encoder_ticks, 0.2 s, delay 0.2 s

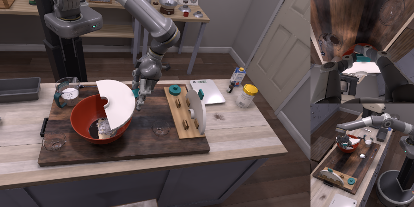R joints 1 57 -2 46 -47 102 -8, 761 -102 244, -14 -29 -95, 92 -39 -2, 38, tips 0 -27 174, 30 -12 170, 0 34 179, -30 95 176. Torso joints 862. Base. Camera 1213 -575 852, -41 56 -72, 72 68 12
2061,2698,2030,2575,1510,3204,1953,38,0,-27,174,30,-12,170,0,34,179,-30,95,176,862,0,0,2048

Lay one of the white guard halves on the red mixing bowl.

2059,2717,2024,2567,1506,3190,1960,23,0,-10,168,30,-12,170,0,7,171,-30,95,176,862,0,0,2048
